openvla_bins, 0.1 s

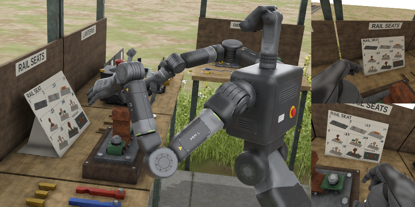R -51 -8 1900, -21 98 -5, -90 -17 40, 29, tips 15 16 124, 15 77 125, 6 43 74, -10 40 66, -21 39 59. L -171 -19 1546, 5 54 84, 99 10 -13, 96, tips 15 12 123, 21 -106 124, 4 -106 125, -13 -107 122, -28 -104 102. Base. Camera 794, 6 -95 -31

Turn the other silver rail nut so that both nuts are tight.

116 136 122 118 114 129 77 128 128 128 128 128 128 128 128 128 128 128 128 128 128 128 128 128 128 128 128 128 255 128 128 128 128 128 128 128 128 128 128 128 128 128 128 128 128 128 128
